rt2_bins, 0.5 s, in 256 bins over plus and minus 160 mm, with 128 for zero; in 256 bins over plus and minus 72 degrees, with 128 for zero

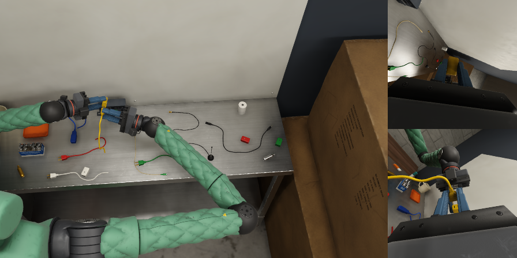R 616 -246 308, 22 96 20, 23 -25 94, 20. L 684 -229 296, 44 -83 -34, 23 -25 94, 24. Camera -291 -546 1624, 53 -4 -85, -4 -100 2

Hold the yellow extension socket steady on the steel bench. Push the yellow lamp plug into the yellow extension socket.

0 128 128 128 128 128 128 255 128 128 128 128 128 128 254
